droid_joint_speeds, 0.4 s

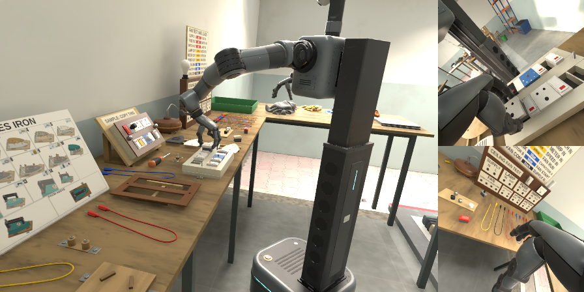R joints 8 40 0 121 45 -84 5, 541 -302 231, -2 0 -100, 94 34 -2, 96, tips 17 -13 122, 29 106 123, 6 107 125, -18 107 121. L joints 0 84 -27 105 108 -88 -129, 311 432 74, -1 -1 -100, 78 63 -1, 40, tips 18 -16 123, 26 -72 124, 6 -72 125, -14 -43 56. Torso joints 760. Base. Camera -713 1159 463, 76 -58 -30, -60 -80 6

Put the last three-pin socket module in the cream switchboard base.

[0.00, 0.00, 0.00, 0.00, 0.00, 0.00, 0.00, 0.00, 0.000, 0.000, 0.000, 0.000, 0.000, 0.000, 0.000, 0.000, 0.000, 0.000, 0.000, 0.000, 0.01, -0.03, -0.02, -0.02, -0.02, 0.00, -0.01, 0.74, 0.000, 0.000, 0.000, 0.000, 0.000, 0.000, 0.000, 0.000, 0.000, 0.000, 0.000, 0.000, 0.000, 0.000, 0.000, 0.000]
